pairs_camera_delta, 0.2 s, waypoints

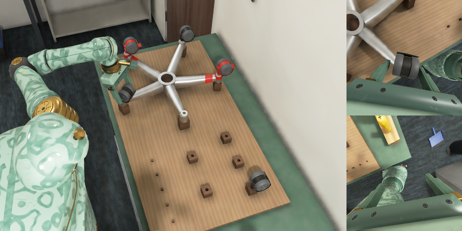R -28 378 821, -1 61 80, 15 79 -60, 110. L -184 -85 1390, 24 67 70, -41 73 -55, 73. Base. Camera 1189, 1 -61 -80

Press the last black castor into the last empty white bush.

R: position x=+0 y=+0 z=+0 | L: position x=+0 y=-5 z=-6 | base forward=+0 left=+0 turn_left=+0.0
